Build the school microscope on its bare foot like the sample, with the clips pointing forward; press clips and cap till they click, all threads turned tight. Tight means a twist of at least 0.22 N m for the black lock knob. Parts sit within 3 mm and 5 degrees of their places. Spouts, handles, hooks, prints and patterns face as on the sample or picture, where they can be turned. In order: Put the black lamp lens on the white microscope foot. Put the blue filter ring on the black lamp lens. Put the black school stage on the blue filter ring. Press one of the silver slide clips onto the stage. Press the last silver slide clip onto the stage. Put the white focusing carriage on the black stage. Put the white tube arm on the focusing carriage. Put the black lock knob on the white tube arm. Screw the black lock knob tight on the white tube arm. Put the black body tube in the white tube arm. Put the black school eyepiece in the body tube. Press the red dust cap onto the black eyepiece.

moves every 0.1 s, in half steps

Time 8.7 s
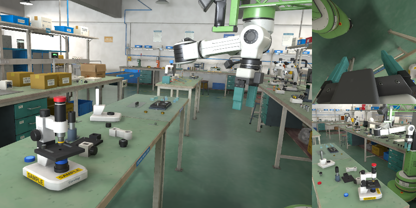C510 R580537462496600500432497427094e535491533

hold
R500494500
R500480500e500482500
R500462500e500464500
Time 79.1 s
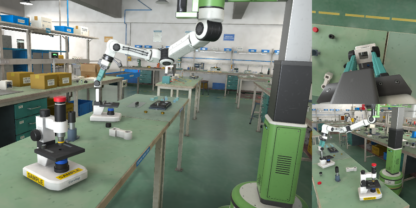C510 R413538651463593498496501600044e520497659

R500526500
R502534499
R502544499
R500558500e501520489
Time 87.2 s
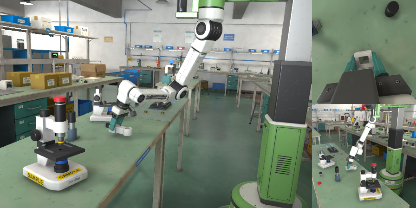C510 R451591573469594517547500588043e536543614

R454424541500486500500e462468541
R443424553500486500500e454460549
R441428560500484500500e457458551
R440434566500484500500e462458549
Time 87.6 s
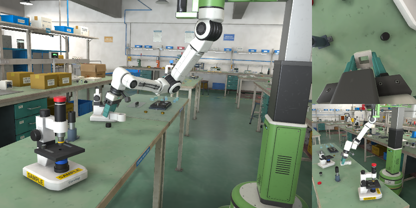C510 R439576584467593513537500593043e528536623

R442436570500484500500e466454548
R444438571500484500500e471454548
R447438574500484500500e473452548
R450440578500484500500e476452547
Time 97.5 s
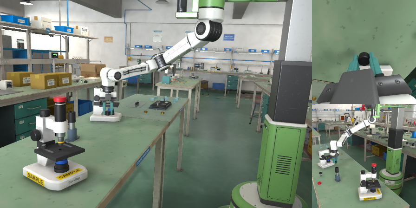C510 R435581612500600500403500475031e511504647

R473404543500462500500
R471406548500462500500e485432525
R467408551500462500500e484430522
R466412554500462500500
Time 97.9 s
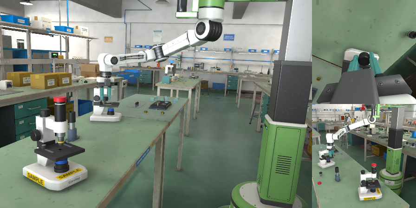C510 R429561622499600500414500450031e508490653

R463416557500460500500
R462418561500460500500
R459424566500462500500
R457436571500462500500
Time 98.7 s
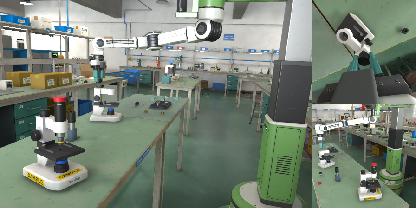C510 R412541649500600499449499414031e499475648

R493522511
hold
hold
R502500501500498500500
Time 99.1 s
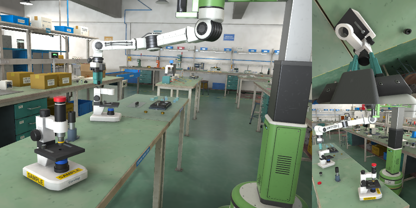C510 R411544650499600500453500412031e497476646

hold
R500498500
hold
hold
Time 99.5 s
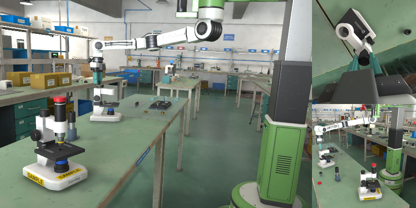C510 R411543650499600500454500411031e497476646

hold
R502506499
R502512499
R500516500e497502497
R500516500
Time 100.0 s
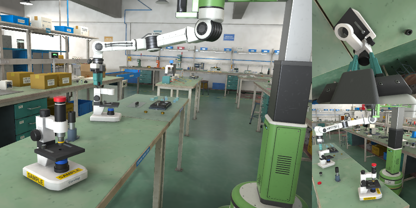C510 R412546650499600500454500411031e497477646

R500516500
R500516500
hold
R499504498
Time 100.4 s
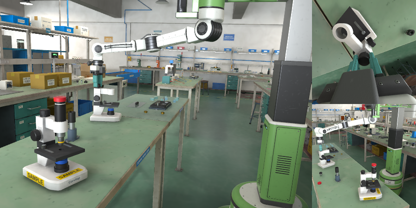C510 R412548650500600500453500412031e497478645

hold
hold
R500504500498522501500
R500504500498548501500
R500504500498576501500
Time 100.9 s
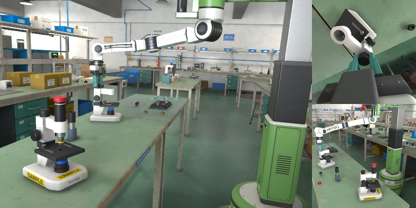C510 R412548650500600500440500420031e497478645

R499504498498598501500e502504499
R499504498498608501500
R499504498498610501500
R500504500498610501500e504510499
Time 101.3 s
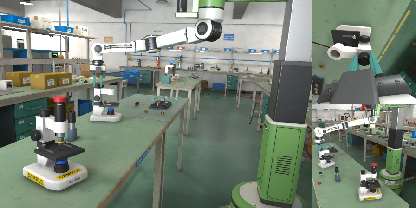C510 R411548650500600500402500480031e497479644

R500504500499612502500
R500504500499612502500
R500504500499610502500e505510503
R500504500499610502500
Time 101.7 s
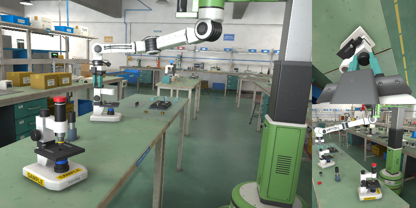C510 R411548650500600500417500556031e497481644

R502504499499610502500
R502504499501612502500e505510503
R502504499500612500500
R502504499500610500500
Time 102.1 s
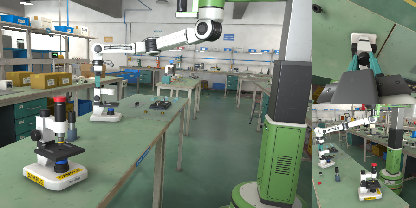C510 R411548650500600500481500598031e497482644

R502504499500610500500
R502504499500610500500e501512498
R502504499498610501500
R502504499498612501500
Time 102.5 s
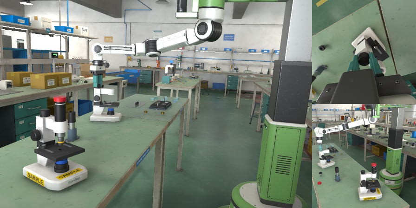C510 R411548650500600500556500583031e497485643

R501504498500612500500e503512495
R501504498498610501500
R501504498498610501500
R501502498498610501500e502514493
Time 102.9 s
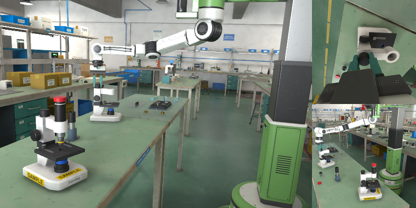C510 R411548650500600500598500518031e497487641

R501502498498610501500
R501502498498610501500
R501500498498608501500e501514496
R499500498500590500500
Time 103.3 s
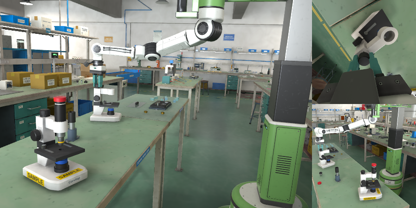C510 R412549650500600500583500444031e497490640

R499500498500566500510
R499500498499536502509
R499500498501514502500
hold
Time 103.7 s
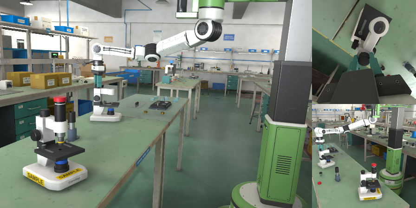C510 R412549650500600500561500421031e497491639

R499500498500500500500
hold
hold
hold
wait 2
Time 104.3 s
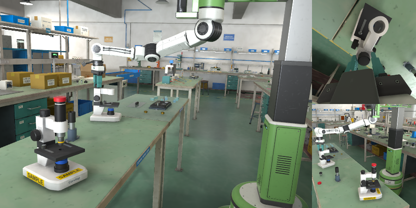C510 R411549650500600500561500421040e497491639

R502498499500478500500
R502498499500450500500
R501498502500420500500e503486510
R501500502500400500500
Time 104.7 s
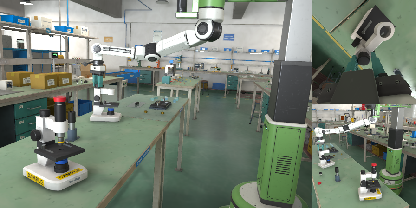C510 R411549650500600500583500445040e497490640

R501500502500390500500
R500500500500386500500e501484510
R500498500500386500500
R502498499500386500500
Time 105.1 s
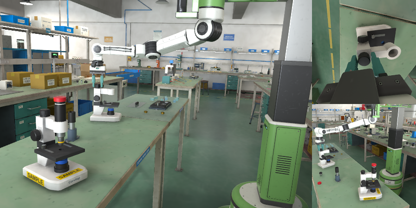C510 R412549650500600500598500522040e497487642

R499498498501386502500
R500500500501386502500e501486510
R500500500500386500500
R500498500502386499500
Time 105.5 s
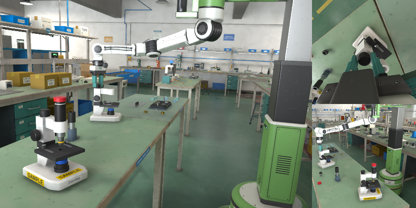C510 R411549650499600500550500587040e497484643

R502498499502386499500
R502500501500386500500e498486507
R500500500500386500500
R500498500500386500500
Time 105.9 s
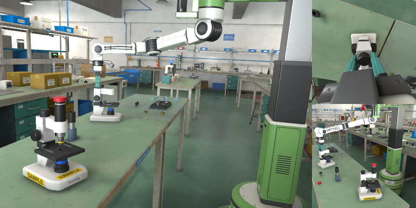C510 R411549650499600500470500596040e497482644

R500498500500386500500
R500500500500386500500e501488502
R499500498502384501500
R500498500502384501500
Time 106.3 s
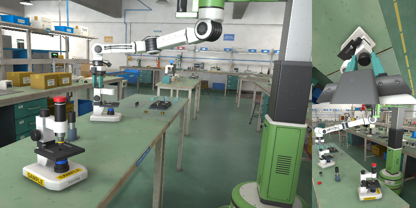C510 R411549650499600500410499543040e497481645

R502498499500386500500e499490502
R500498500500386500500
R500498500500386500500
R502500499500386500500e499492502
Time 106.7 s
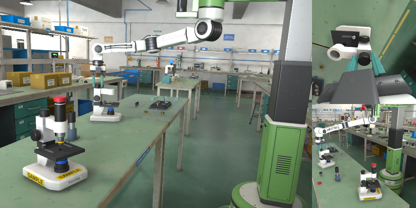C510 R411549650500600500407500462040e497479645

R500500500500386500500
R500498500501390502500
R499498498501410502500
R502500499500434500487
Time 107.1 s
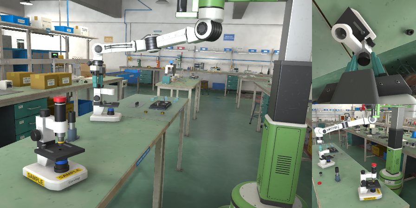C510 R411548650499600500458499409040e497478645

R500500500500462500500e496492499
hold
hold
R502500499500500500500
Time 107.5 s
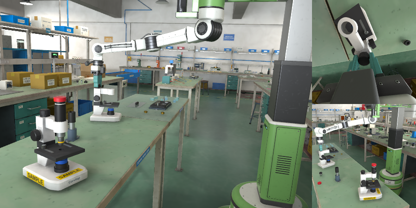C510 R411549650499600500474499403031e497477645

hold
R502500499500504500500
R502500499500522500500
R502500499500548500500
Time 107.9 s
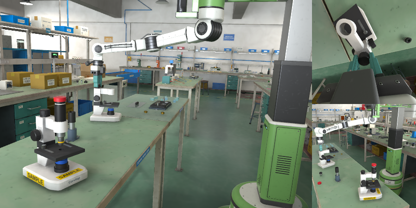C510 R411549650499600500465499406031e497477645

R502500499500578500500
R501500498500602500500e500504500
R501500498499612498500
R501500498499614498500
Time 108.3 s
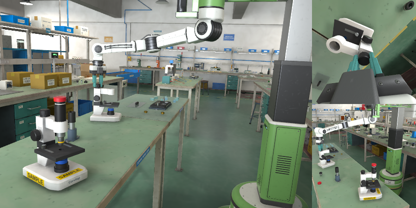C510 R411549650499600500412500452031e497478645

R501500498498616501500e501506502
R501500498498616501500
R501500498498616501500
R501500498498614501500
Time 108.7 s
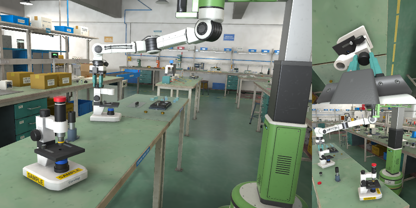C510 R411549650499600500406499533031e497480645

R501500498498614501500e498506499
R501500498498616501500
R499500498498616501500
R499500498498614501500
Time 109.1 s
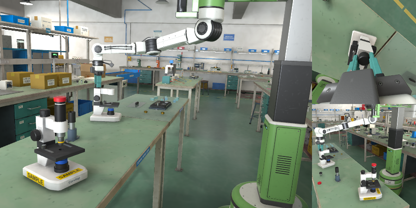C510 R411549650500600501460499592031e497482644

R499500498498614501500e501508498
R499500498498614501500
R499500498498614501500
R499500498498614501500e501510496
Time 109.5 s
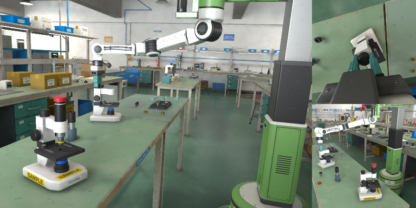C510 R412549650500600501540499592031e497484643

R499500498498614501500
R500500500499614502500
R500500500499614502500e504512499
R500500500499614502500
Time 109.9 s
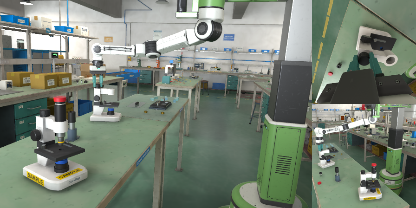C510 R411549650500600501594500533031e497486642

R499500498499614502500
R499500498499614502500e503514497
R500500500499614502500
R500500500499610502500
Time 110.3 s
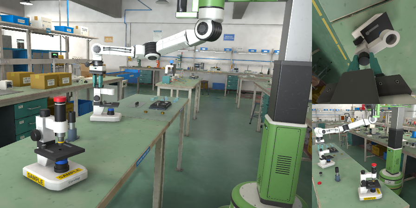C510 R411549650500600500589500454031e497488640

R500500500499592502500
R502500499499568502510
R502500499501538502508e504504505
R502500499500514500500
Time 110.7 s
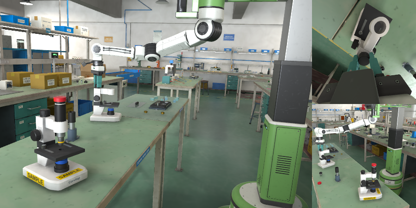C510 R411549650500600500562500422031e497490639

hold
hold
hold
hold
hold
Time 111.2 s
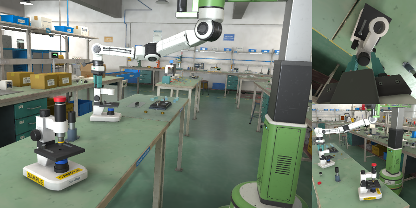C510 R412549650500600500562500422039e497490639

R500500500500478500500
R500498500501450502500
R500498500501420502500
R500498500500400500500
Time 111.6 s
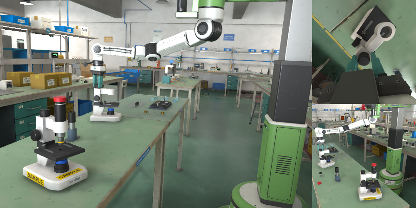C510 R412549650499600500584501446039e497490640

R500500500502390499500e498484509
R500498500502386499500
R501498502500386500500
R499498498500386500500e500486508
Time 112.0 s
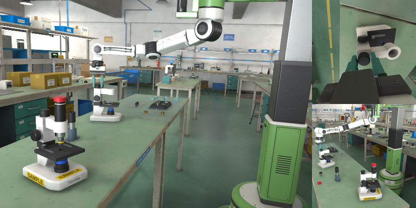C510 R411549650500600500597500523039e497487641

R500500500500386500500
R502498499500386500500
R502500499500386500500e500488508
R500498500500386500500
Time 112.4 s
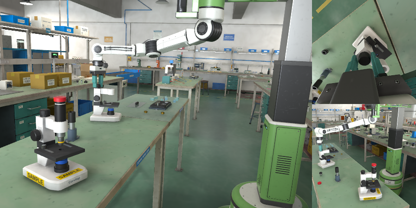C510 R412549650500600500549500587039e498485643

R501498502500386500500
R500500500500386500500e499488502
R500500500501386502500
R500498500501386502500
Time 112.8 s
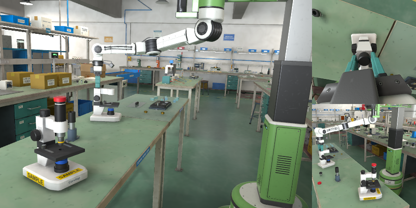C510 R411549650499600500469500595039e497482644

R502498499502386499500e501490504
R500498500502386499500
R499500498500386500500
R500500500500386500500e501490502
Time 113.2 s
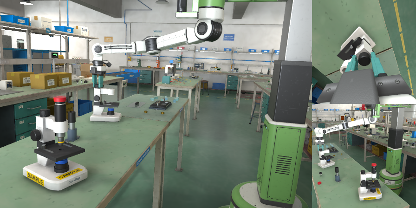C510 R411549650500600500409500542039e497481644

R500498500500386500500
R500498500500386500500
R502500499500386500500e503490503
R502500499501386502500
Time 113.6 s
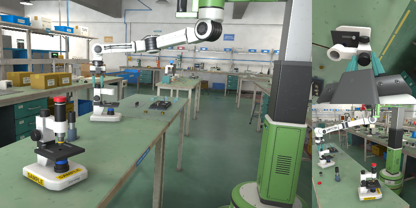C510 R412549650500600499407500462039e497479645

R500498500501386502500
R500500500500390500500
R500498500502410499500e500492500
R500498500500434500488
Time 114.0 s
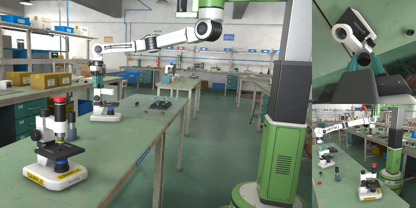C510 R412549650500600500459500409039e497478645

R500498500500462500500
hold
hold
hold
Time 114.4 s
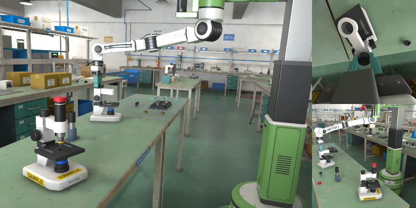C510 R411549650500600500475500403031e497477645

hold
R500500500500504500500
R500500500500522500500
R500500500500546500500
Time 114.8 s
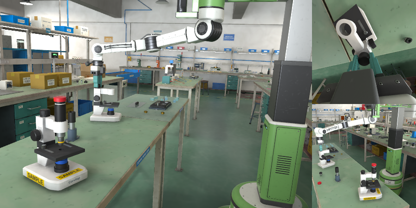C510 R411549650500600500464500407031e497478645

R499500498500578500500e504502501
R501500498500602500500
R499500498498612501500
R500500500498612501500e502504499
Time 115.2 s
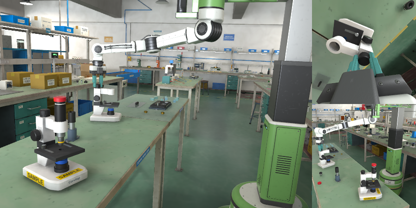C510 R411549650500600500412500453031e497479645

R500500500500612500500
R500500500500614500500
R499500498498614501500e502506499
R501500498498614501500
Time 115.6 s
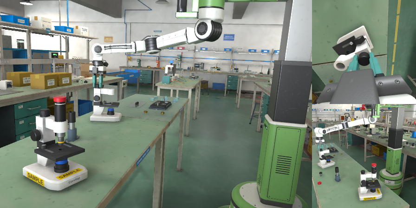C510 R411549650500600500405500533031e497480644

R502500499500614500500
R502500499498614501500e502508501
R502500499498614501500
R502500499500614500500
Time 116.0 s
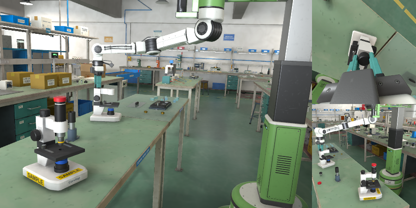C510 R411549650500600500459500591031e497481644

R501500498500614500500
R501500498498614501500e502508499
R502500499498614501500
R502500499498614501500
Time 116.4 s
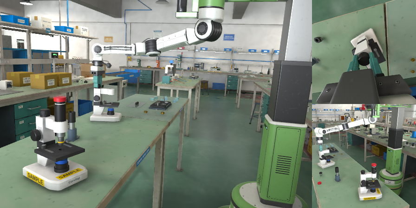C510 R411549650500600500539500592031e497484643

R502500499498614501500
R501500498498614501500e501510498
R501500498498614501500
R501500498498614501500
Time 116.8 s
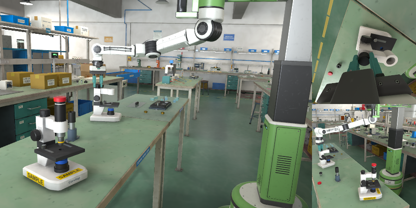C510 R411549650500600500594500534031e497486642

R501500498499614502500e504516499
R501500498499614502500
R501500498499614502500
R500500500499610502500e499514496
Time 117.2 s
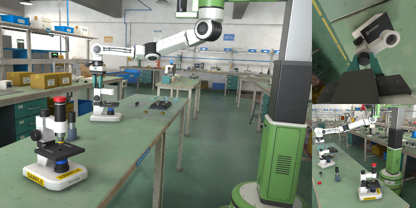C510 R411549650500600500589500454031e497489640

R500500500499592502500
R500500500501568502510
R501500498501538502508
hold
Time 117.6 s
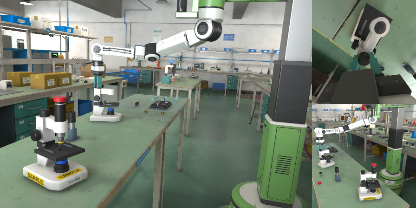C510 R411549650500600500562500422031e497490639

hold
R500500500
R499500502500500500500
hold
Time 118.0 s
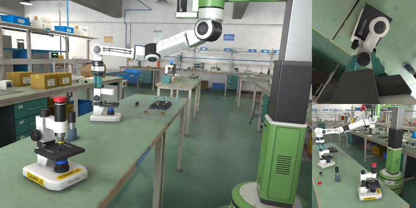C510 R411549650500600500562500422039e497491639

hold
hold
hold
R502498499500478500500
R502500499500450500500e503492510
